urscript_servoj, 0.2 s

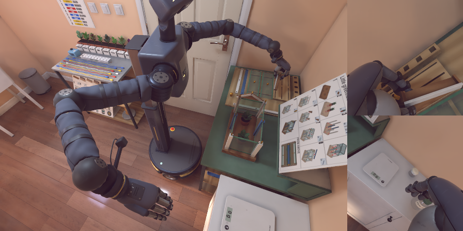R joints 75 144 -73 105 127 -66 -42, 161 -620 358, 0 0 -100, 100 0 0, 96, tips 15 -12 123, 21 106 124, 4 106 125, -13 107 122, -28 104 102. L joints 76 48 -89 68 72 -43 21, 692 335 138, 0 -1 -100, -99 11 0, 13, tips 15 -32 124, 24 -60 126, 6 -60 125, -10 -42 56, -22 -42 51. Torso joints 772. Base. Camera 299 -697 913, -22 57 -79, 96 27 -8
servoj([1.3144, 2.5198, -1.2773, 1.8281, 2.2196, -1.1474, -0.7267]) # right
rq_move(0) # right
set_thumb([0.015, -0.012, 0.123]) # right
set_index([0.021, 0.106, 0.124]) # right
set_middle([0.004, 0.106, 0.125]) # right
set_ring([-0.013, 0.107, 0.122]) # right
set_little([-0.028, 0.104, 0.102]) # right
servoj([1.3334, 0.8310, -1.5496, 1.1940, 1.2646, -0.7491, 0.3723]) # left
rq_move(220) # left
set_thumb([0.015, -0.032, 0.124]) # left
set_index([0.024, -0.060, 0.126]) # left
set_middle([0.006, -0.060, 0.125]) # left
set_ring([-0.010, -0.042, 0.056]) # left
set_little([-0.022, -0.042, 0.051]) # left
set_torso([0.772])
set_base([0.000, 0.000, 0.0000])

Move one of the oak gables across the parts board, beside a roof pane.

servoj([1.3152, 2.5211, -1.2779, 1.8286, 2.2201, -1.1482, -0.7278]) # right
servoj([1.2932, 0.6863, -1.5229, 0.9514, 1.3271, -0.6990, 0.2421]) # left
rq_move(255) # left
set_thumb([0.016, -0.045, 0.120]) # left
set_index([0.023, -0.053, 0.123]) # left
set_middle([0.005, -0.053, 0.122]) # left
set_ring([-0.010, -0.042, 0.057]) # left
set_little([-0.021, -0.042, 0.051]) # left
set_base([0.000, 0.000, 0.0004])
